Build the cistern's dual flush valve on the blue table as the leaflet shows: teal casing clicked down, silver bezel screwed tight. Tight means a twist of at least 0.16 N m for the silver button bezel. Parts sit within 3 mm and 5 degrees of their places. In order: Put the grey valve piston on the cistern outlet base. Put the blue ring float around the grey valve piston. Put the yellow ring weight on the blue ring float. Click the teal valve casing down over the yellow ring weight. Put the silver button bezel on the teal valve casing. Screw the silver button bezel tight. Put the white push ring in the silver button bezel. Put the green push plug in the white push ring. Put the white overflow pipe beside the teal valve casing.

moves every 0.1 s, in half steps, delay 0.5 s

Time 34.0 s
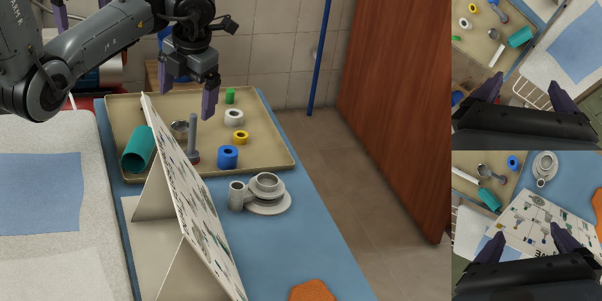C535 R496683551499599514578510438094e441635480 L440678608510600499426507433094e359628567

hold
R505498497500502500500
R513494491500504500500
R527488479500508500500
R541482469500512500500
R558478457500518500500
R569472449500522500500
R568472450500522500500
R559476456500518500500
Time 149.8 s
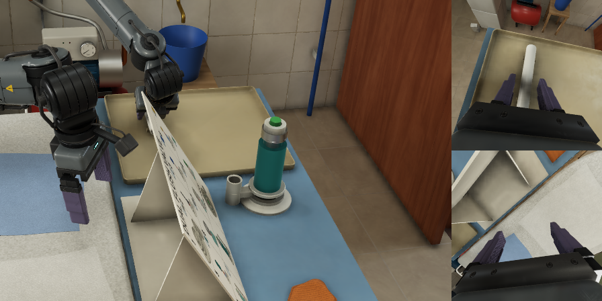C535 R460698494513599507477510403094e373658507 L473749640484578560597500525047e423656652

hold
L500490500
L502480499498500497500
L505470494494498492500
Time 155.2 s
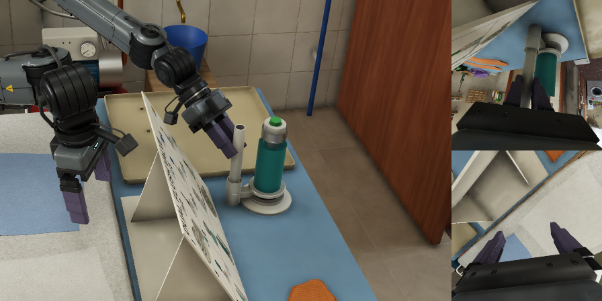C535 R460698494513599507477510403094e373658507 L523724570565562455556500583023e413661636

hold
hold
hold
hold
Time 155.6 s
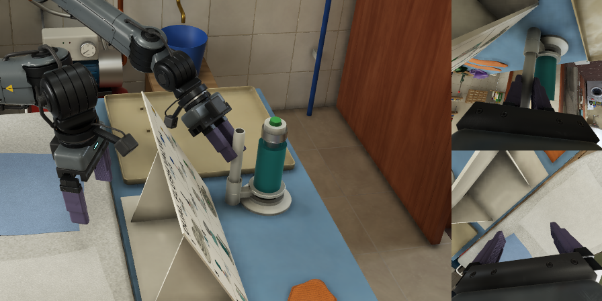C535 R460698494513599507477510403094e373658507 L524726570565562455556501583023e414661636

hold
hold
hold
hold
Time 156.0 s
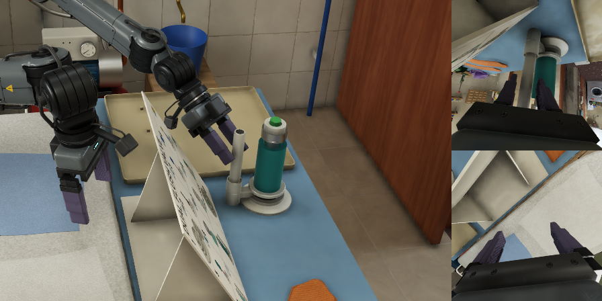C535 R460698494513599507477510403094e373658507 L524726570565562455556501583043e414661636

hold
hold
hold
L495492503
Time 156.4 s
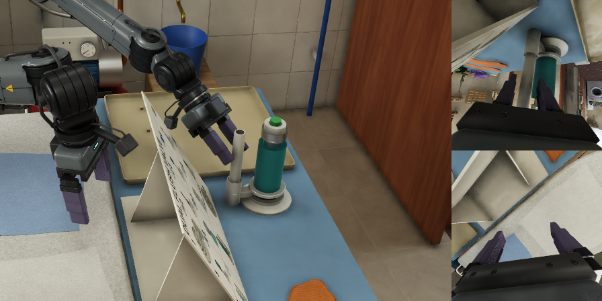C535 R460698494513599507477510403094e373658507 L524726570565562455556501583043e414661636

L489482508
L479468515
L469454522500500500540
L462440529500500500540
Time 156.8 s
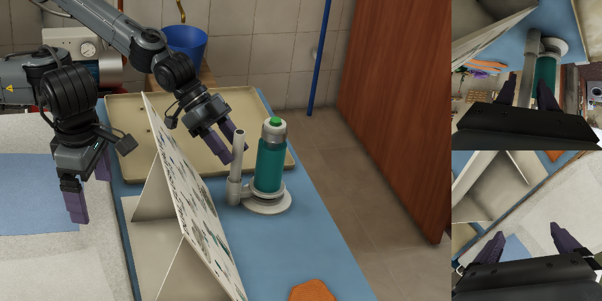C535 R460698494513599507477510403094e373658507 L524726570565562455556501583043e414661636

L455430534500500500540
L454430532500500500540
L459436529500500500537
L469450522
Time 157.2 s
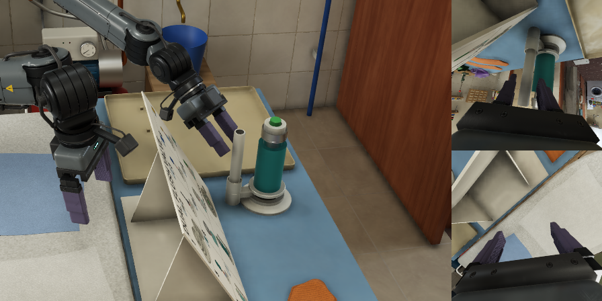C535 R460698494513599507477510403094e373658507 L519719573565562455557501583043e408660640

L479464515
L489480508
L495492503
hold
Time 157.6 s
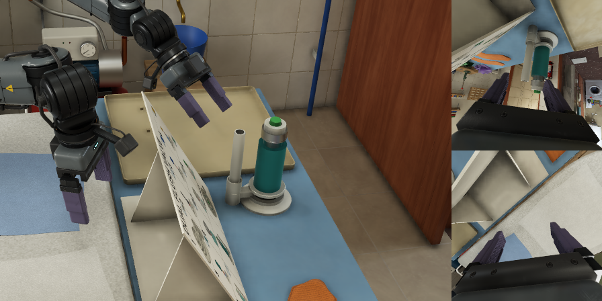C535 R460698494513599508477510403094e373658507 L509704580564562456556500583086e397655649

hold
hold
hold
hold
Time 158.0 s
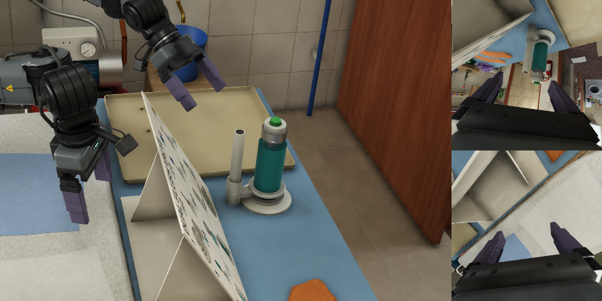C535 R460698494513599507477510403094e373658507 L506698582565562456556500583094e393652652

hold
hold
hold
hold
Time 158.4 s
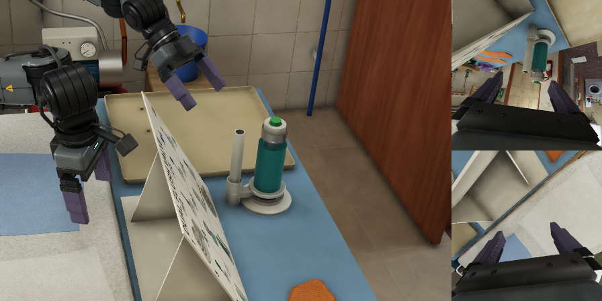C535 R460698494513599507477510403094e373658507 L506698582565562455557500583094e393652652

hold
hold
hold
hold
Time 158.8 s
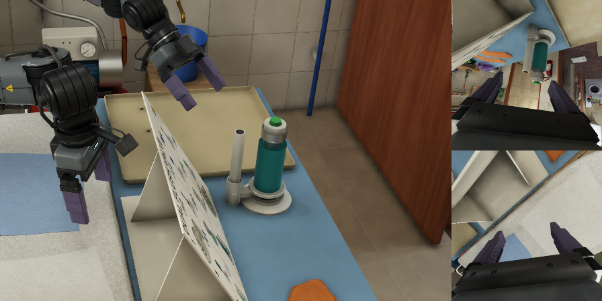C535 R460698494513599507477510403094e373658507 L506698582565562455557500583094e393652652

done
